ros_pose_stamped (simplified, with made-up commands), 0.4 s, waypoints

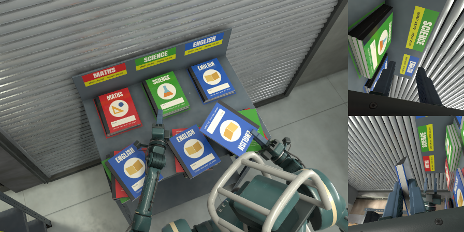R 376 -232 1039, 84 48 25, 25 7 -97, 12. L 594 80 1013, 90 -42 -11, 11 -3 99, 36. Base. Camera -15 287 2302, 41 -18 -90, -37 -93 2
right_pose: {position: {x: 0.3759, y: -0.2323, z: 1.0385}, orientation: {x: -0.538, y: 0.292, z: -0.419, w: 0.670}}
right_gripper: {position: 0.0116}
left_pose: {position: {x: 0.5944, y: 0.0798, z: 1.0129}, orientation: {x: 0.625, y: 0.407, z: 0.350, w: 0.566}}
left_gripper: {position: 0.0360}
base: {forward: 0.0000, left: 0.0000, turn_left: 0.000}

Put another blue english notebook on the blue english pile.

right_pose: {position: {x: 0.4184, y: -0.1523, z: 1.0485}, orientation: {x: -0.600, y: 0.106, z: -0.204, w: 0.766}}
right_gripper: {position: 0.0002}
left_pose: {position: {x: 0.5275, y: 0.1279, z: 1.0529}, orientation: {x: 0.617, y: 0.203, z: 0.302, w: 0.697}}
base: {forward: 0.0001, left: 0.0000, turn_left: 0.000}
